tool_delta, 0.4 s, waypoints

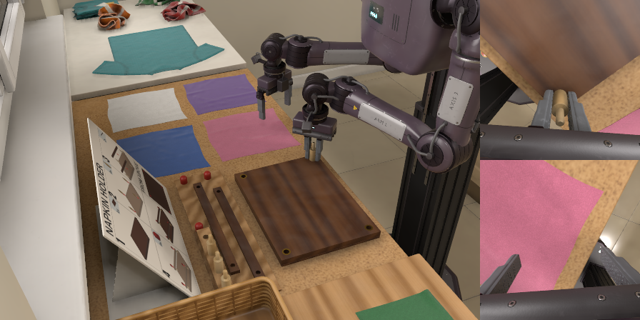R 74 753 1331, 0 100 0, 72 0 69, 110. L 167 774 1092, 0 100 1, -90 -1 44, 19. Base. Camera 814, -3 58 81, 100 5 0

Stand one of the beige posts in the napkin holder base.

R500500499 L500500500500500500517 B499500500
